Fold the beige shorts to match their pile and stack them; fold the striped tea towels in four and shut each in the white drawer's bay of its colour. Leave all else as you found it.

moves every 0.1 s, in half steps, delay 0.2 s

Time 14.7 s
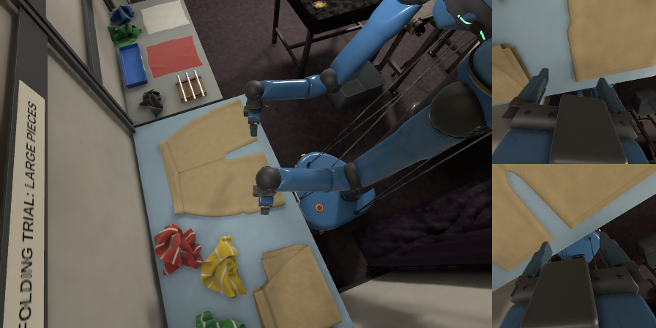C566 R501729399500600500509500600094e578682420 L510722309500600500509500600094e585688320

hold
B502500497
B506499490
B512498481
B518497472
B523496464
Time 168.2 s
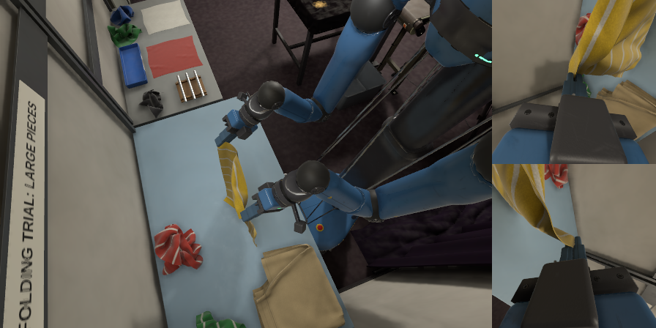C566 R471665341430567474437425477005e562681386 L492665282430567475563575523004e592680293

hold
hold
hold
hold
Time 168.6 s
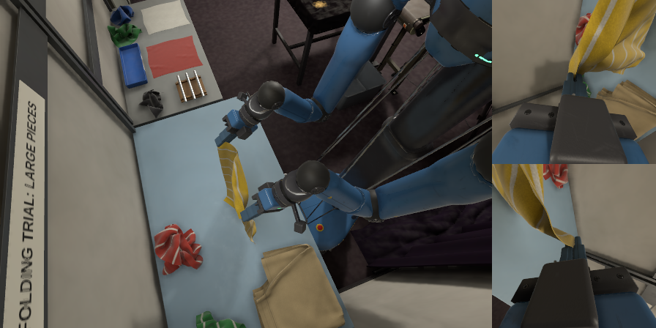C566 R471665341430567474437425477005e562681386 L492665282430567475563575523004e592680293

hold
hold
hold
B500499500
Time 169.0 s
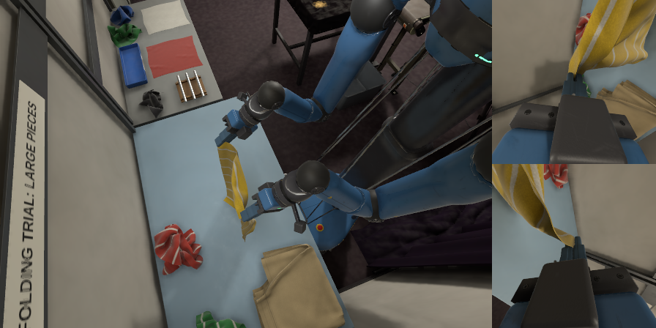C566 R471665341430567474437425477005e562681386 L492665282430567475563575523004e592680293

B500495500
B500489500
B500482500
B500475500
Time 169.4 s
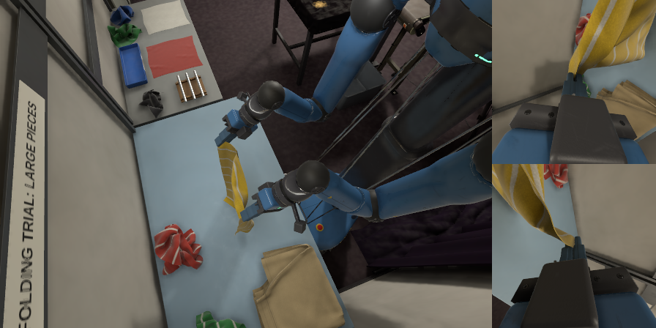C566 R471665342430567475438425477005e561681388 L492665283430567475563575523004e591680295

B499468500
B499462500
B499457500
B500453500
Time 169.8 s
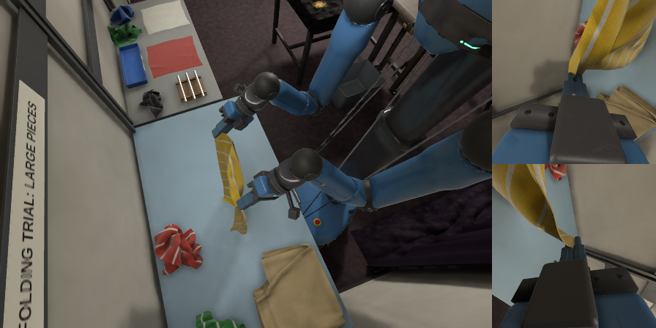C566 R467665354430567475437426477005e557681401 L488665294430567475563574523004e587680308

B500450501
B499447501
B499445500
B499443500
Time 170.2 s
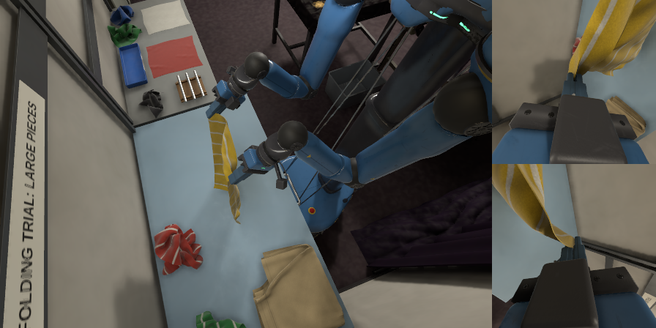C566 R461665371430567474438425477005e551681416 L482665312430567475563575523004e581680323

B499442500
B499443500
B500444500
B500446500
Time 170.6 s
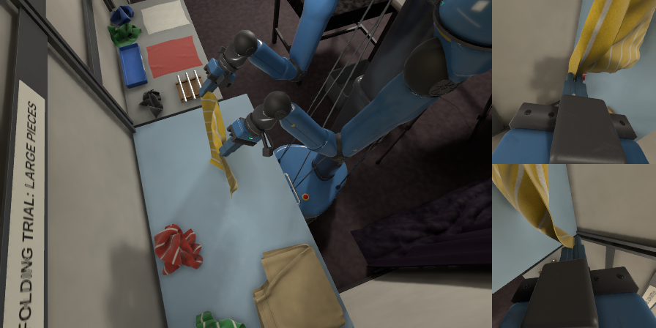C566 R452665395430567474437425477005e543681440 L474665336430567475563575523004e573680347

B499450500
B499454500
B500458501
B500463501
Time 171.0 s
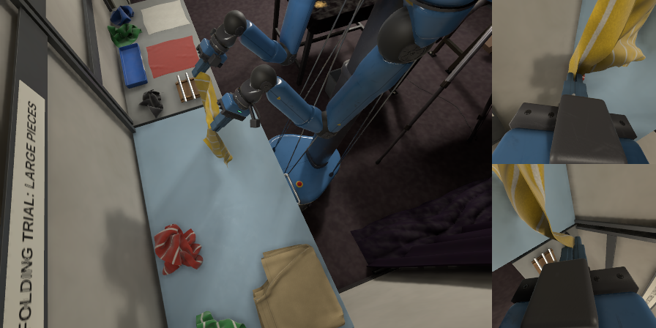C566 R444665418430567474437426477005e535681462 L465665359430567474563574523004e565680370

B499469500
B499475500
B500482500
B500489500
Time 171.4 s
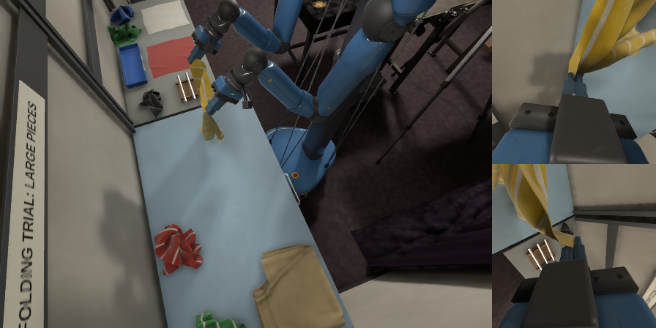C566 R439665434430567474437425477005e529681478 L460665375430567474563575523004e560680386

hold
hold
hold
hold
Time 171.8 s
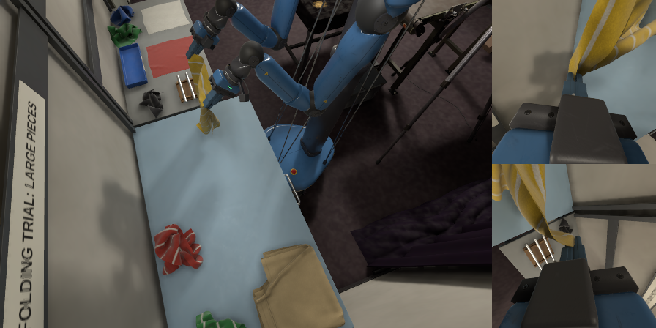C566 R437665439430567474437425477005e528681483 L458665380430567474563574523004e558680391

hold
hold
hold
hold
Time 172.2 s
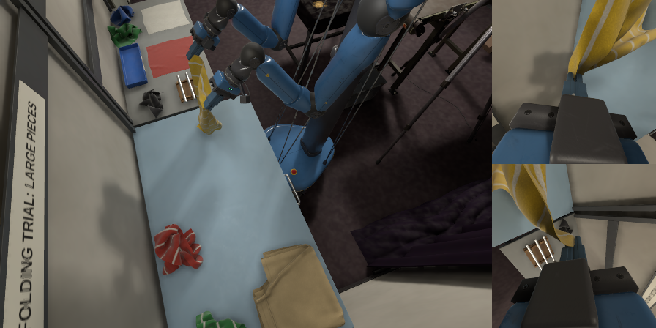C566 R437665438430567474438425477005e528681483 L459665379430567474563575523004e558680391

hold
hold
hold
hold
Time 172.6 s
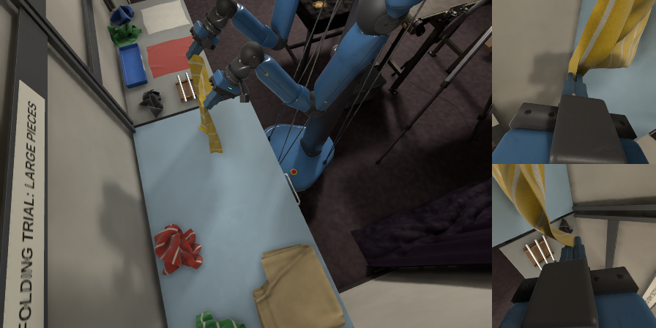C566 R437665438430567474438425477005e528681483 L459665379430567474563574523004e558680391

hold
hold
hold
hold
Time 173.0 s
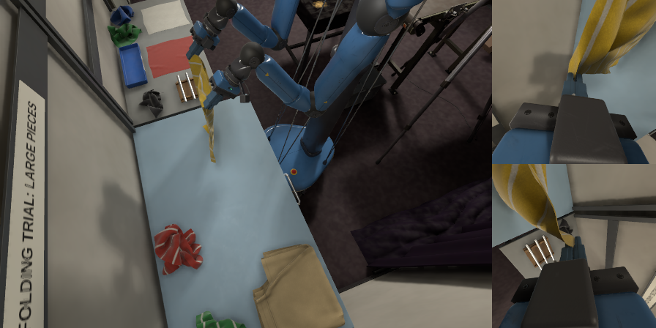C566 R437665438430567474438425477005e528681483 L459665379430567474563575523004e558680391

hold
R498498501 L499502498
R496498500501500497500 L498506496501500497500
R495498498 L496510493
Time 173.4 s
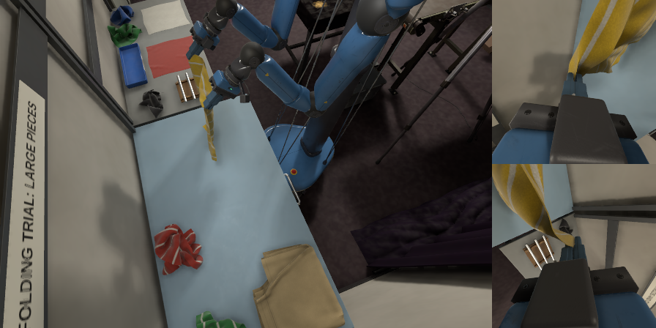C566 R437665438430567474438425477005e528681483 L459665379430567474563575523004e558680391

R493498499501500497500 L494512489501500497500
R491498500501500497500 L496514488501500497500
R493498499501500497500 L497514490501500497500
R493498499501502497500 L497514490502500495500
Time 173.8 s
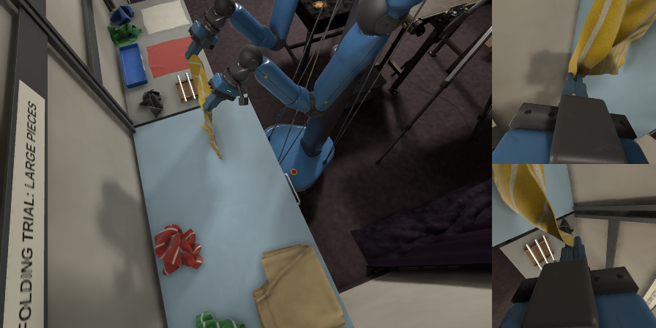C566 R436665438431568475436427476005e525681482 L458667378431568475564573524004e558680390

R493498499501502497500 L495512491
R493498499501500497500 L496510493501500497500
R496500500501500497500 L499508494
hold
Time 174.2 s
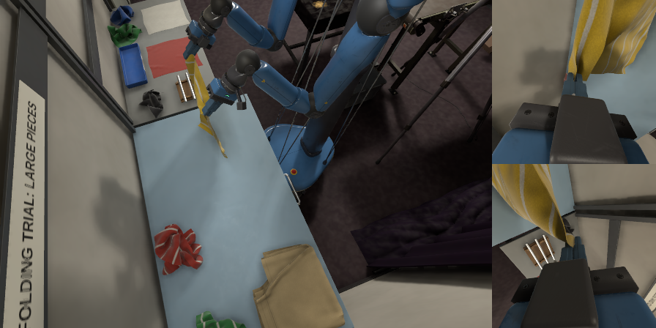C566 R434664438432570476434428476005e523680480 L457670375433570475566571524004e557680390

hold
hold
hold
hold
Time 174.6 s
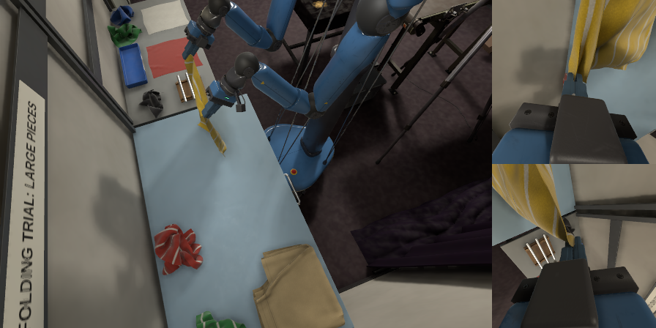C566 R433665438433571476434429476005e521680480 L456672375434571476566571524004e558680389

R498498501
hold
hold
hold
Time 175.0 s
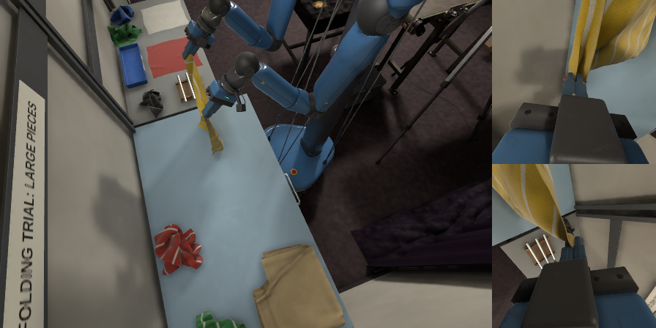C566 R433664438433571476434429476005e521680480 L456672375433571476566571524004e558680389

hold
hold
hold
hold
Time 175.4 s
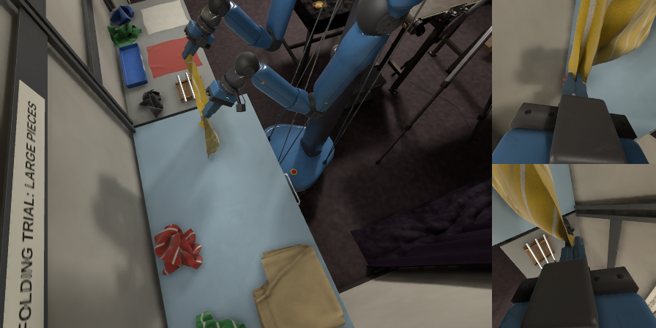C566 R433664438433571476434429476005e521680480 L456672375433571476566571524004e558680389

hold
hold
hold
hold
